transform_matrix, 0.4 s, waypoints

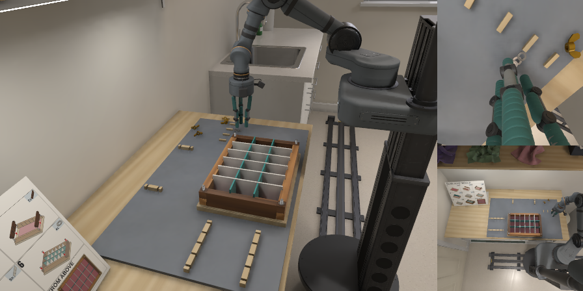R 524 -75 51, 0 0 -100, 99 -17 0, 29. Base. Camera 205 1134 671, 29 -81 -50, -95 -31 -3
matrix: 0.167 0.986 -0.003 0.524 0.986 -0.167 0.000 -0.075 0.000 -0.003 -1.000 0.051; gripper: 0.029
base: 0.000 0.000 0.000

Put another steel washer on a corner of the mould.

matrix: 0.167 0.986 -0.003 0.524 0.986 -0.167 0.000 -0.074 0.000 -0.003 -1.000 0.022
